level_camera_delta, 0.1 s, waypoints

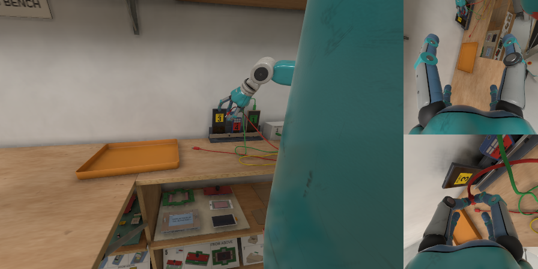R 120 111 601, -37 73 58, -5 60 -80, 36, tips 0 -8 121, 16 0 122, 0 41 123, -41 0 123. L -247 -162 17, 40 55 74, 85 9 -52, 126, tips 0 73 123, 73 0 123, 0 -73 123, -73 0 123. Base. Head -57 20. Camera 281, 0 34 94, 100 0 0

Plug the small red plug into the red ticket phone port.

R520490515516489483486t500508495i484500491m500500500r500500500 L500500500 B501500501 E503498
